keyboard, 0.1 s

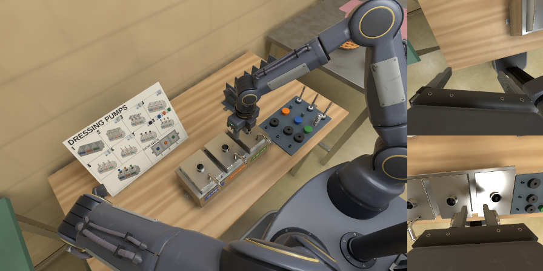R 105 709 477, -1 100 0, 76 1 65, 37. L -207 603 89, 0 100 0, 94 0 34, 110. Base. Camera 906, -4 83 55, 100 5 0

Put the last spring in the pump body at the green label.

R> d23 f3 w14
